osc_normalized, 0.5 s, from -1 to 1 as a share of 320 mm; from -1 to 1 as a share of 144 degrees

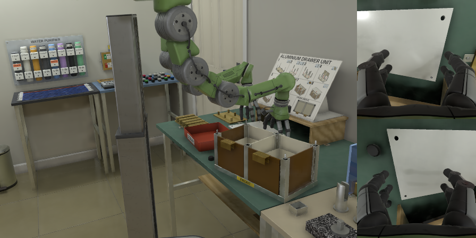R 517 56 69, -5 22 -97, -21 95 22, 115, tips 18 -66 147, 18 65 147, -18 65 147, -18 -66 147. L 464 304 68, 5 -22 -97, -21 95 -22, 116, tips 18 66 147, 18 -66 147, -18 -65 147, -18 66 146. Base. Camera 40 -1349 621, 3 95 -30, 100 -5 -6

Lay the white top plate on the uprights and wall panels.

[-0.011, 0.014, -0.078, 0.003, -0.002, 0.004, -0.82, 0.000, 0.000, 0.000, 0.000, 0.000, 0.000, 0.000, 0.000, 0.000, 0.000, 0.000, 0.000, -0.019, 0.023, -0.077, 0.000, 0.001, 0.004, -0.82, 0.000, 0.000, 0.000, 0.000, 0.000, 0.000, 0.000, 0.000, 0.000, 0.000, 0.000, 0.000, 0.000, 0.000, 0.000]
